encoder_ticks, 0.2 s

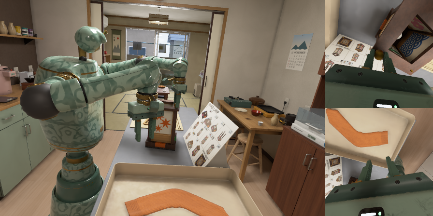R joints 117 75 -95 105 -128 129 43, 419 -418 1120, 0 0 -100, -86 -51 0, 40. L joints 115 -5 -107 46 -99 110 -156, 568 -8 1121, -1 0 -100, -20 98 0, 24. Torso joints 345. Base. Camera 444 -992 1405, 5 95 -30, 100 -2 7
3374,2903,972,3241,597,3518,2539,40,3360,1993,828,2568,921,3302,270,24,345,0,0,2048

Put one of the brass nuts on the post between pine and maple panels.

3374,2903,972,3241,597,3518,2540,40,3359,1995,828,2570,921,3301,273,39,345,0,0,2048
